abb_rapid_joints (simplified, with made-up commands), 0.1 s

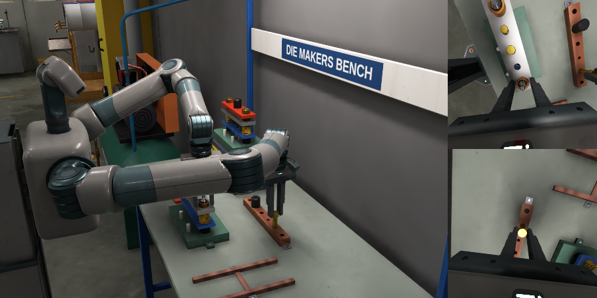R joints 99 26 -102 82 -81 83 -42, 691 -143 86, 0 0 -100, -99 -12 0, 24. L joints 115 5 -104 108 -69 72 -2, 460 -84 144, 0 0 -100, 99 -15 0, 43. Torso joints 669. Base. Camera 90 -1334 832, 31 88 -36, 94 -34 -2
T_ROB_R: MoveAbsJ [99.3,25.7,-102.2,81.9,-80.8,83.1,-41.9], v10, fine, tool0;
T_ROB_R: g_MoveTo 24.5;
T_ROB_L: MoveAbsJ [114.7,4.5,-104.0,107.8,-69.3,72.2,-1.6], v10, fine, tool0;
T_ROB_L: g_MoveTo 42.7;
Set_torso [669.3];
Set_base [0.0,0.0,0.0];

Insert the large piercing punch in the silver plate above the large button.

T_ROB_R: MoveAbsJ [99.3,25.7,-102.2,81.7,-80.7,83.2,-42.0], v10, fine, tool0;
T_ROB_R: g_MoveTo 1.1;
T_ROB_L: MoveAbsJ [114.8,4.5,-103.9,107.7,-69.2,72.4,-1.7], v10, fine, tool0;
T_ROB_L: g_MoveTo 47.7;
Set_base [0.0,0.1,0.0];
